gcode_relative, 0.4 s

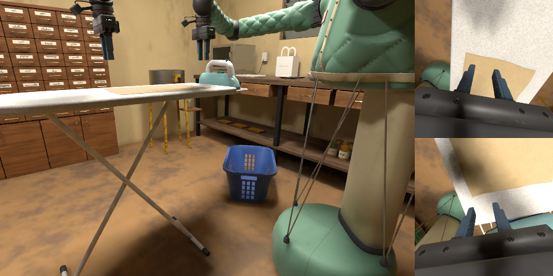R 635 -78 1011, 0 0 -100, 70 -71 0, 35. L 929 193 1008, -1 -1 -100, 71 -71 0, 35. Camera 484 985 981, 12 -94 -31, -99 -12 0

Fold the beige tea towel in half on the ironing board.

T1 G91 G1 X-11.0 Y16.5 Z-37.6
T2 G91 G1 X-26.4 Y10.6 Z-36.6 A0.5 B-0.5 C-0.1 S35.2
